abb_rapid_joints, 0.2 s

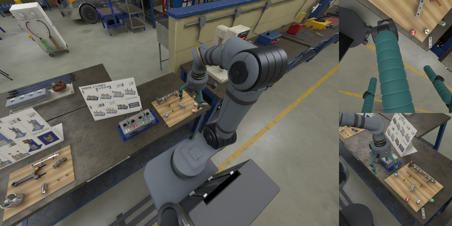R joints 87 -74 0 118 -23 67 -109, 335 -242 321, 6 -9 -99, 98 -17 8, 128. Torso joints 839. Base. Camera 2 134 853, 49 -31 -81, -52 -85 0
MoveAbsJ [87.4,-73.8,0.0,118.4,-23.3,66.9,-109.5], vmax, fine, tool0;
g_MoveTo 128.0;
Set_torso [839.3];
Set_base [0.0,0.0,0.0];

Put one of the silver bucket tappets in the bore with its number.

MoveAbsJ [87.5,-73.6,0.2,118.3,-23.2,66.8,-109.8], vmax, fine, tool0;
Set_base [0.9,-15.3,-4.1];
